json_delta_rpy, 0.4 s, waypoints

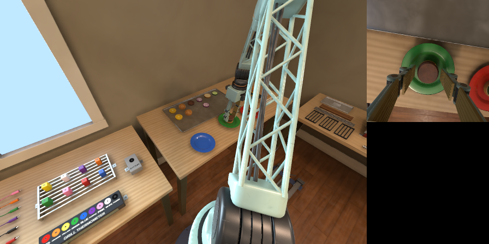R 507 -572 56, 0 0 -100, 0 -100 0, 70. Camera 47 163 765, 59 -41 -69, -57 -82 0

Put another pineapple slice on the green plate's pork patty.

{"arm": {"position": {"x": 0.9, "y": 1.1, "z": 13.8}, "rotation": {"roll": -0.1, "pitch": 0.1, "yaw": 0.0}}}
